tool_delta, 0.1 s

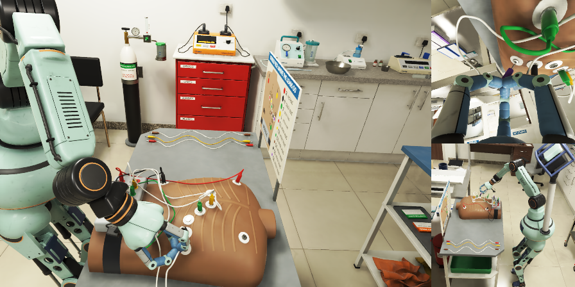R -44 509 412, 66 75 7, 51 -52 69, 0, tips 0 -9 132, 7 2 131, -5 6 134. Base. Camera 631, 3 50 86, 100 -6 0

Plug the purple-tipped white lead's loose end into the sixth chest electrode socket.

R503500500501499500499t500506496i495499497m509491492 B500500500
